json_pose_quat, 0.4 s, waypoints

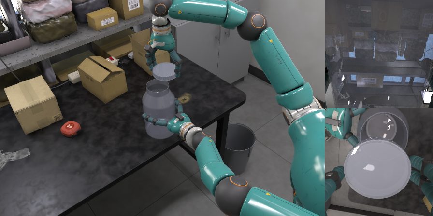R 507 -453 282, -1 0 -100, 78 -62 -1, 87, tips 0 -56 146, 12 48 147, -12 49 147. L 532 -429 117, 57 -82 -1, 82 57 0, 118, tips 0 70 146, 12 -65 147, -12 -66 147. Camera 529 439 872, 0 -76 -65, -100 5 -5
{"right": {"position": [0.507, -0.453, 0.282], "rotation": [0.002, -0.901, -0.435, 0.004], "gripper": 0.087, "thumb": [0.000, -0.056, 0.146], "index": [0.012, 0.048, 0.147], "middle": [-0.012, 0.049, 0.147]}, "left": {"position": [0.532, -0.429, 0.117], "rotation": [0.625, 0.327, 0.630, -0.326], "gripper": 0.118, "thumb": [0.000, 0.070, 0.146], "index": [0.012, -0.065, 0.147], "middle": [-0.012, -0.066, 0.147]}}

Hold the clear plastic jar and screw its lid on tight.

{"right": {"position": [0.542, -0.436, 0.268], "rotation": [0.002, -0.888, -0.459, 0.001], "gripper": 0.086, "thumb": [0.000, -0.054, 0.146], "middle": [-0.012, 0.048, 0.147]}, "left": {"position": [0.533, -0.429, 0.117], "gripper": 0.103, "thumb": [0.000, 0.054, 0.150], "index": [0.012, -0.051, 0.150], "middle": [-0.012, -0.051, 0.150]}}
